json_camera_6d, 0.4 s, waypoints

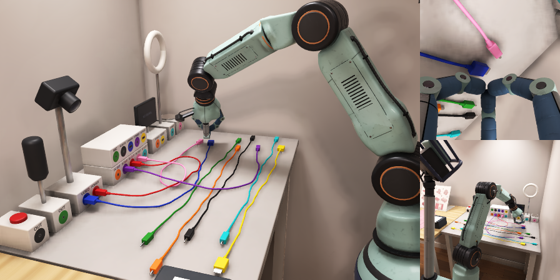R -5 -32 1223, 6 60 80, 7 -80 60, 3, tips 0 -15 133, 7 2 133, -7 1 133. Base. Camera 446, -2 -94 -35
{"arm": {"position": [-0.005, -0.032, 1.223], "rotation": [-0.996, -0.016, 0.091, 0.067, -0.800, 0.597], "gripper": 0.003, "thumb": [0.000, -0.015, 0.133], "index": [0.007, 0.002, 0.133], "middle": [-0.007, 0.001, 0.133]}, "base": [0.000, 0.000, 0.000]}

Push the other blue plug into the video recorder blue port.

{"arm": {"position": [-0.001, -0.033, 1.228], "rotation": [-0.993, -0.024, 0.114, 0.088, -0.800, 0.593], "gripper": 0.000, "thumb": [0.000, -0.004, 0.132], "index": [0.006, 0.002, 0.133], "middle": [-0.005, 0.002, 0.132]}, "base": [0.000, 0.000, 0.000]}
